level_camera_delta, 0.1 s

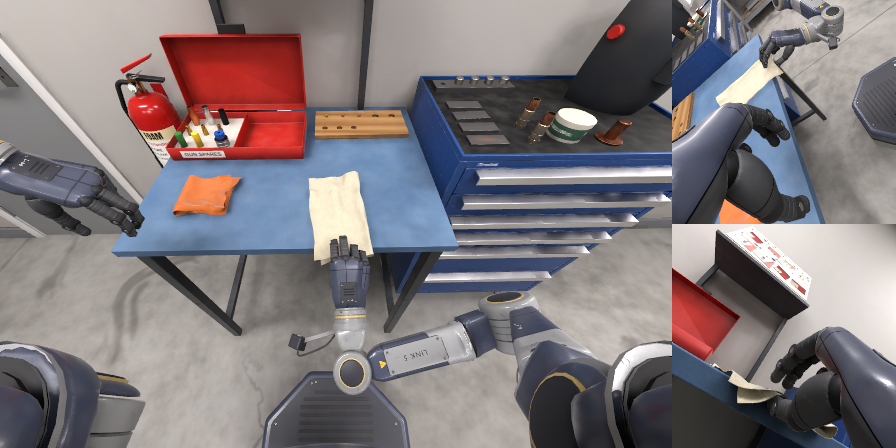R 7 473 300, -4 34 94, -2 -94 34, 12, tips 15 33 124, 23 59 125, 6 60 125, -10 40 66, -22 39 60. L -391 339 255, 0 100 0, -100 0 -9, 65, tips 15 -7 124, 24 -86 125, 7 -87 125, -10 -41 66, -21 -39 59. Base. Head 0 52. Camera 1340, 0 79 62, 100 0 0

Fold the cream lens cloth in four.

R500500500500500500493t500503500i500495500m500495500r500500499l500500500 L500500500500500500499t500499501i500500500m500501501r500500500l500500500
